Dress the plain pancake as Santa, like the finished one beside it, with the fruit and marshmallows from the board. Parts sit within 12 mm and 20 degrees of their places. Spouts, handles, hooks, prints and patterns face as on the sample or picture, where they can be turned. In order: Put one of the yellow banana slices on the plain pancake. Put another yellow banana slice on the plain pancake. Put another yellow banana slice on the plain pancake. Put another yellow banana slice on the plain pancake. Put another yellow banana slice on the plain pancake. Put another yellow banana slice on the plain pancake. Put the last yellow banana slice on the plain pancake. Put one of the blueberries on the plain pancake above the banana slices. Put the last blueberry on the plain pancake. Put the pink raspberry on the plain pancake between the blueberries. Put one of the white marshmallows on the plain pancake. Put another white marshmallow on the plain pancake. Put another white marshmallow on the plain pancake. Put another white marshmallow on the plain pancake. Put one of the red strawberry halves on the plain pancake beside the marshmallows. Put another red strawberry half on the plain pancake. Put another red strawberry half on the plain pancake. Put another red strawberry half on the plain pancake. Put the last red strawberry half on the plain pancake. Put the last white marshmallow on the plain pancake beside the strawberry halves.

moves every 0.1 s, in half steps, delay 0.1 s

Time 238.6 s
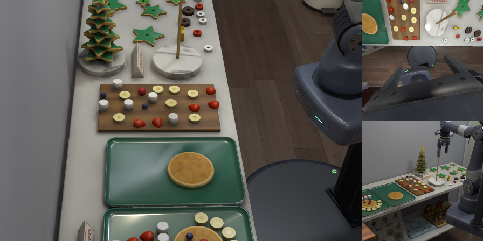C542 R543690582500600500464500593110e627627580

hold
B503504500
B510515500
B517526500
B519530500
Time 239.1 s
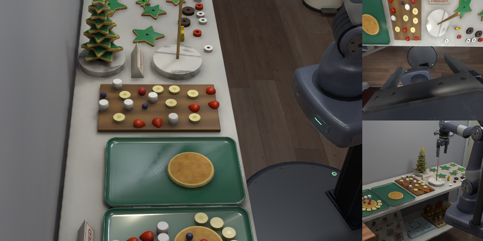C542 R541689575499600500464500593110e625627573

R499500496 B515523500
B507511500
hold
hold
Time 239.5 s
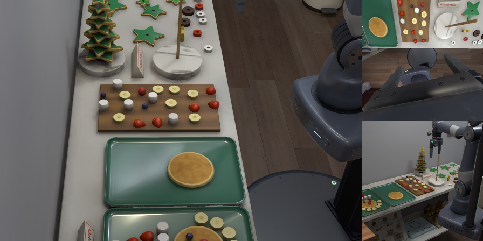C542 R540690567500600500464500593110e623627566

hold
hold
hold
hold
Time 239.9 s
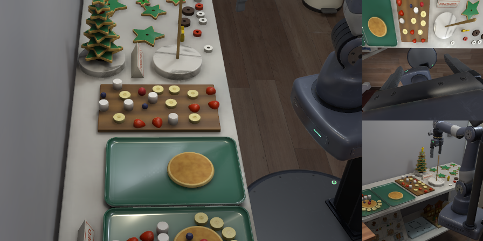C542 R540690568500600500464500593110e623627566

R498508500500502500460
R494520499500506500460
R486542497500508498460
R479564495500508498460
R472582495500510500460
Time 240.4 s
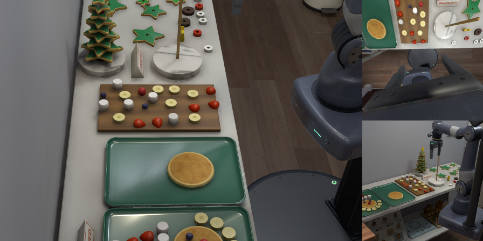C542 R538696567500600500469500595087e619628566

R471592493500510502461
R471596493500510502500
R471594493500508500500
R473596493500508500500
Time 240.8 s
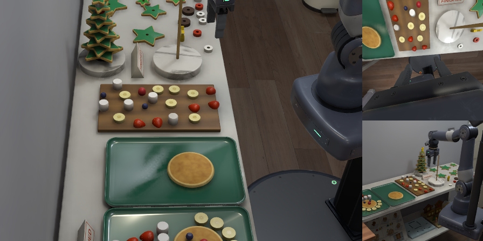C542 R531717565500600500476500597051e607629566

R475596494500510500500
R477594494500510502500
R479594495500510502500
R483586496500510502500
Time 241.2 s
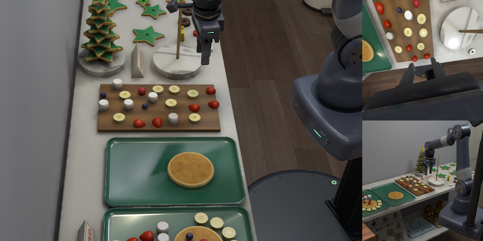C542 R525738564500600500483500599043e592633565

R486576497500508500500
R492554498500508500500
R496534499500506502500
R500514500
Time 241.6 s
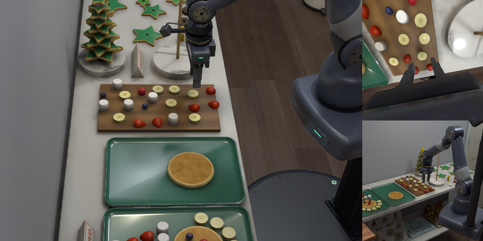C542 R522753563500600500489500599043e583637565

hold
R500498500500500500500
hold
R502500500
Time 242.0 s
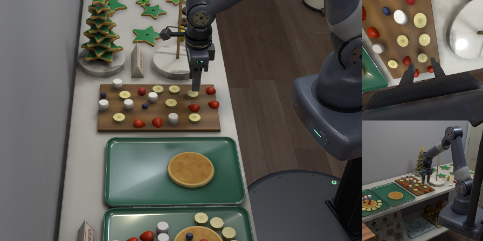C542 R522754563500600500490500599043e582638565

R500510502
R500522502
R500526500
R502524500
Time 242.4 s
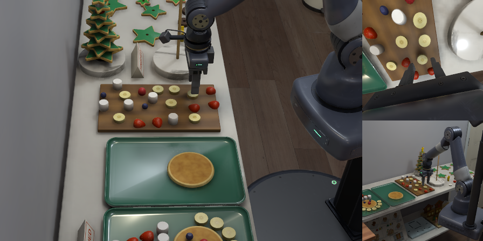C542 R522758563500600500490500599043e580639565

R500518500
R502512500
hold
hold
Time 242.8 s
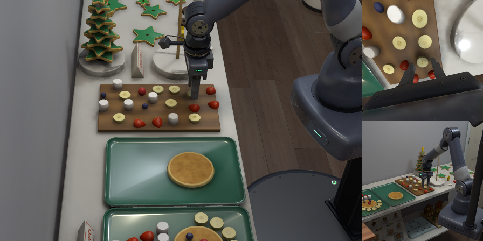C542 R522761563500600500490500599043e578640565

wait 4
R501498502
hold
hold
hold
R500502500
R500506500
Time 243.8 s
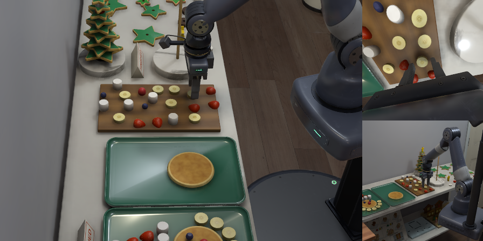C542 R522761563500600500490500599043e578640565

R502510500
R502510500
R502508500
R500506500
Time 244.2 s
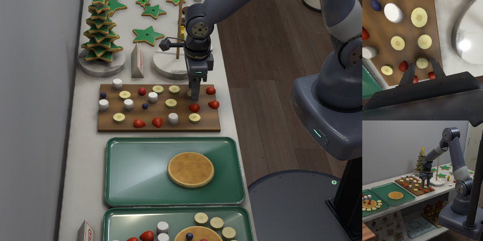C542 R522763563500600500490500599043e576641565

R502506500
R502506500
R502506500
R500506500
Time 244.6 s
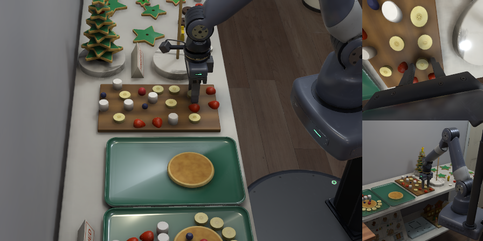C542 R522765563500600500490500599043e575642565

R502500500
hold
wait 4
R500496502
R500494502500500500485
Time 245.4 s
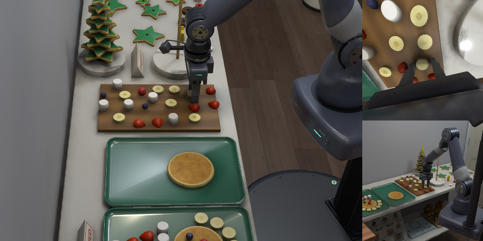C542 R522764563500600500490500599043e576642565

hold
hold
hold
hold
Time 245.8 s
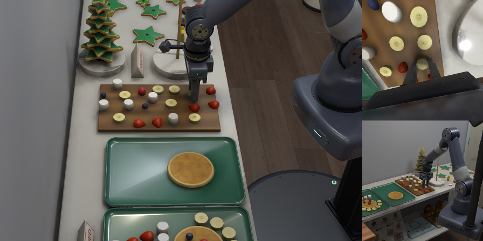C542 R522764563500600500490500599029e576641565

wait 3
R500482500
R500464498
R502472499
hold
